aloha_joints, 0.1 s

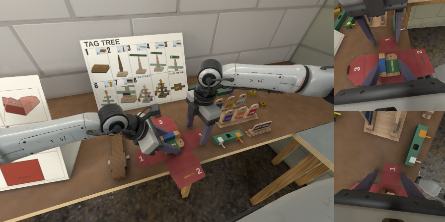R joints 85 59 -91 111 -94 86 -39, 427 -270 801, 0 0 -100, -100 -3 0, 86. L joints 82 13 -98 94 -93 42 -9, 418 -163 798, 2 -64 -77, -100 -3 0, 61. Torso joints 272. Base. Camera 147 -31 1246, 68 -27 -68, -38 -93 0
[1.423, 0.227, -1.706, 1.637, -1.626, 0.729, -0.161, 0.47, 1.488, 1.022, -1.588, 1.936, -1.646, 1.503, -0.689, 0.67, 0.272, 0.000, 0.000, 0.000]

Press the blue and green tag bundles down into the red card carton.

[1.421, 0.227, -1.707, 1.636, -1.627, 0.728, -0.161, 0.67, 1.488, 1.022, -1.589, 1.935, -1.646, 1.503, -0.689, 0.67, 0.271, 0.000, 0.000, 0.000]
